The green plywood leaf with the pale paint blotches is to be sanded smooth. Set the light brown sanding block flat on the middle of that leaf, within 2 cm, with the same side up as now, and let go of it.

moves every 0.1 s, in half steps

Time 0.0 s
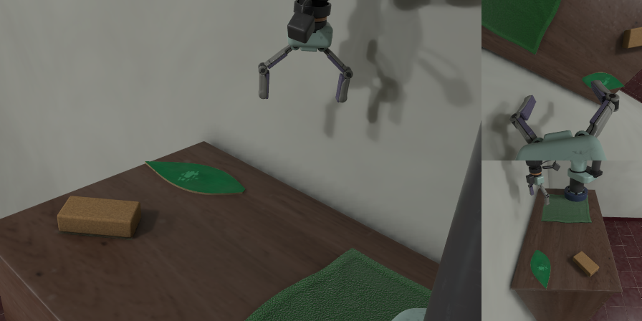C529 R529571421500600500400500500092e549496361

hold
R489504499503490503500
R472512499509476508500
R453522497512464511500
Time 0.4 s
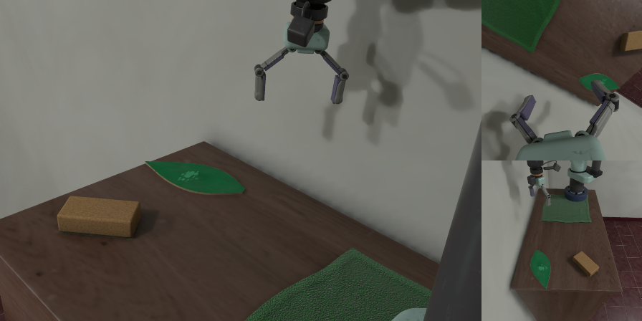C529 R527572421498600502400498493092e549496361

R435530494515458514500
R422534494515454514500
R418538494515454514500
R416538494515454514500
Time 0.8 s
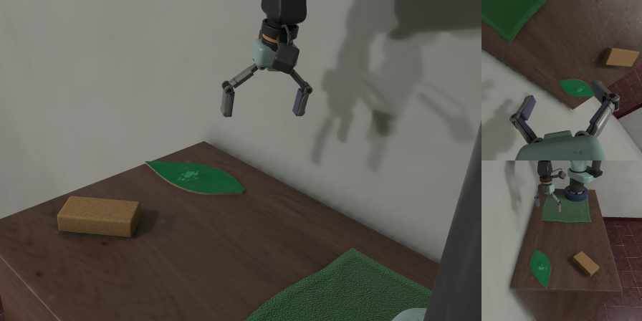C529 R515578420488599509406492467092e546496360

R418540494516454516500
R418540494516454516500
R418540494516454516500
R418542494516454516500
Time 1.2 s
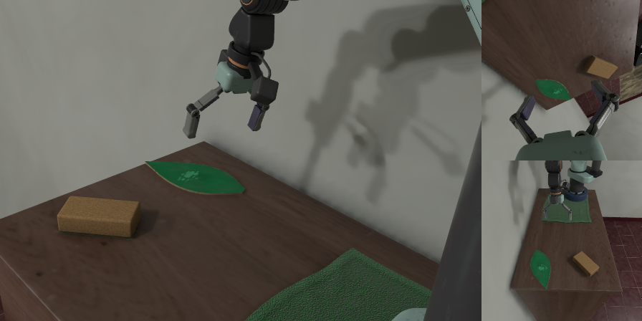C529 R501585419477596513419488443092e542500362

R418542495518454515500
R418544495517454513500
R420544495517456513500
R422546494515456514500
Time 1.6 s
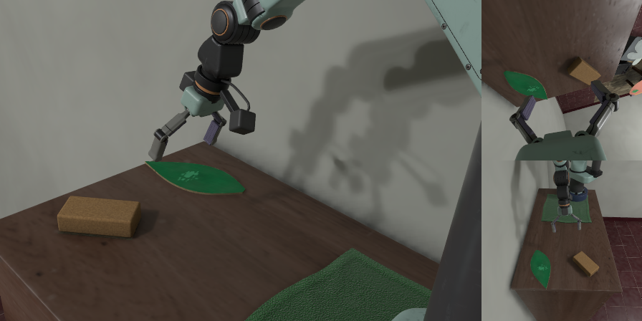C529 R488592418466593514437489423092e537505365

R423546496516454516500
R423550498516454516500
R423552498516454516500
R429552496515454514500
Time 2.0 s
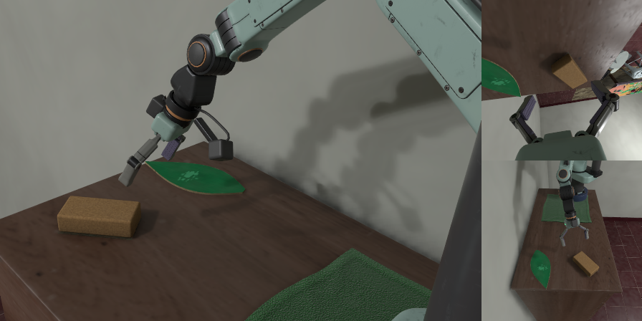C529 R475600417454588512460492409092e532513369

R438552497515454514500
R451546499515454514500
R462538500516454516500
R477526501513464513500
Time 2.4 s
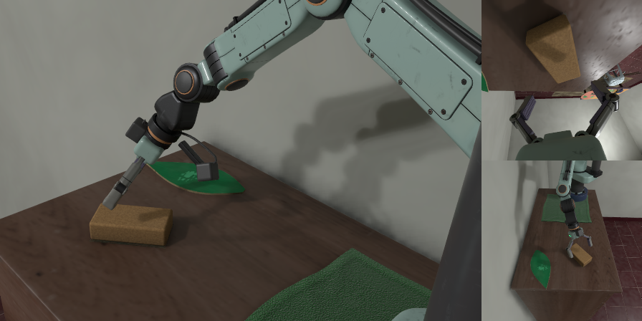C529 R467607417445583506486498401092e529524373

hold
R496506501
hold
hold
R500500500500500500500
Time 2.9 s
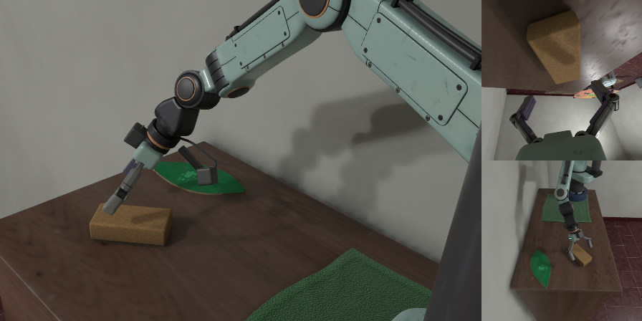C529 R466609417443582504492500400092e529527375

R506500498
R522504491
R543508484
R558512477
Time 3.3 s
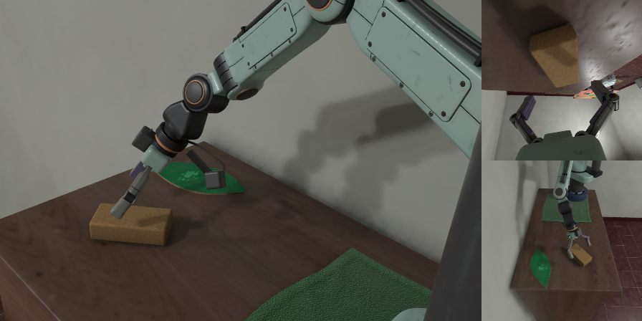C529 R470609415443582504492500400092e530525374

R556516477
R527530485
R496542493
R477546499
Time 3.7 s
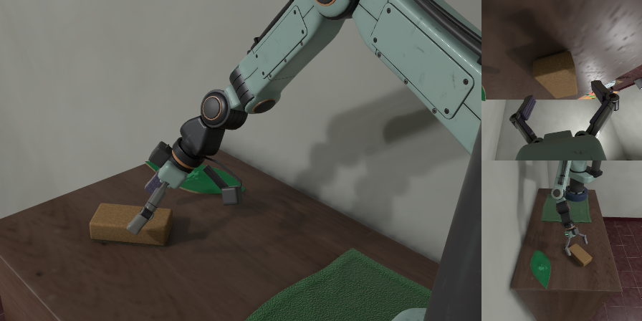C529 R474614413443582504492500400092e531524375

R475538502500500500460
R482526502500500500460
R490514501500500500460
R496506499500500500460
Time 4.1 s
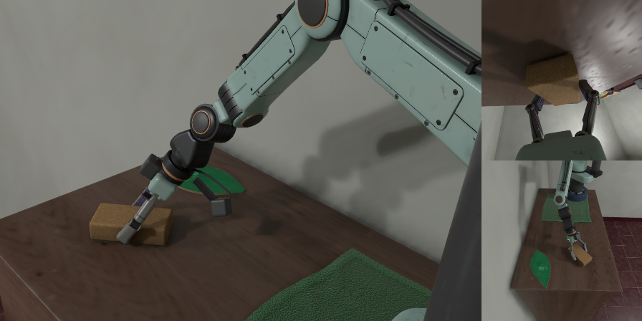C529 R471618413443582504492500400056e529529376

R500502500500500500460
R499504498500500500490
R499504498500500500490
R499504498500500500490
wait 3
R502478506500506500500
R507454515500514500500
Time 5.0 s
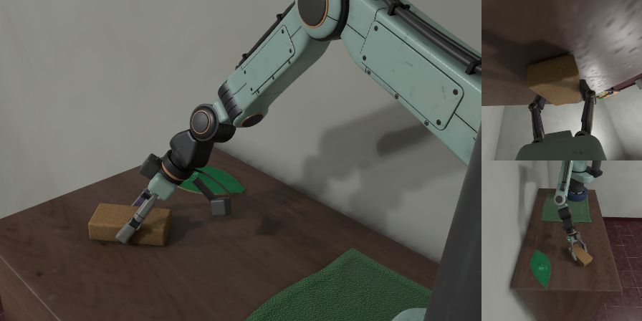C529 R471618413443582504492500400055e529529376

R518428542500524500500
R534422571500528500500
R545434599500532500500
R555452615500534500500
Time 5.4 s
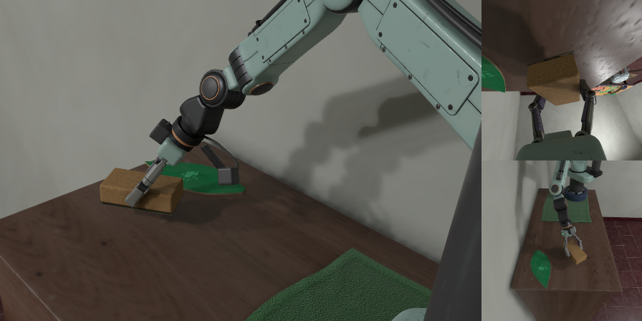C529 R475607423444582513478500403055e533522375

R557476622500534500500
R558494624500534500500
R555508621502534499500
R551520610502534499500
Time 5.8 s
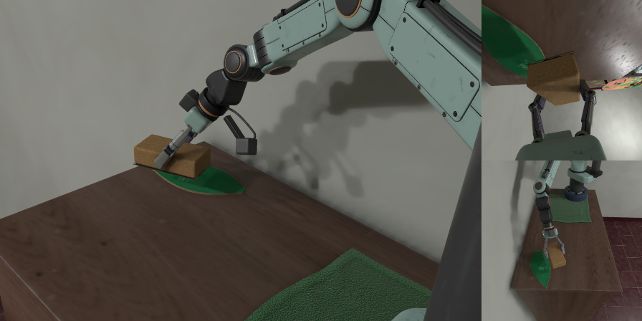C529 R484604443448582523459500409055e539529381

R541528585500530500500
R530532560500524500500
R515524533500516500500
R508514516
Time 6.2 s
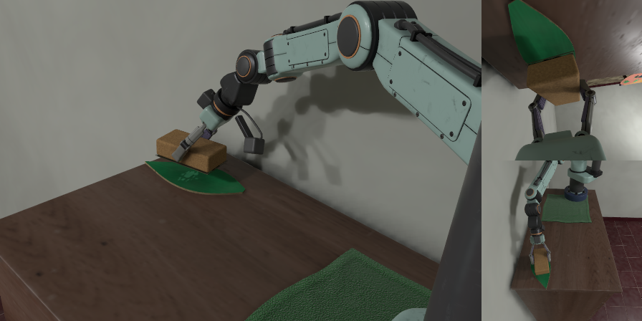C529 R490609455452582530446500416055e541540385

hold
hold
hold
R502516499
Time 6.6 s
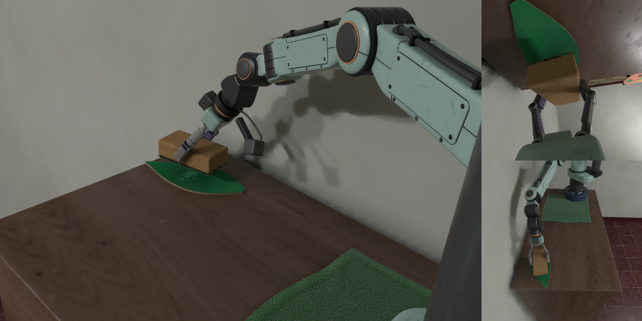C529 R490609456452582531445500416055e541540385

R502532499
R502542499
R502540499
R502530499
